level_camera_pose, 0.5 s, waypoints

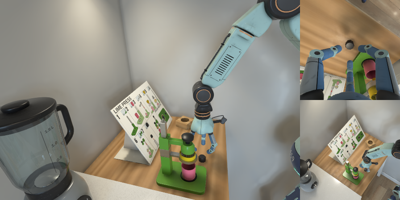R 172 490 606, 0 100 0, -39 0 -92, 48, tips 0 -32 146, 28 16 147, -28 16 146. Base. Camera 1402, -4 38 92, 99 11 0
R543622401500600500461500408048t500500500i500500500m500500500 B500500500

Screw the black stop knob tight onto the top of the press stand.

R543636402500600500461500408048
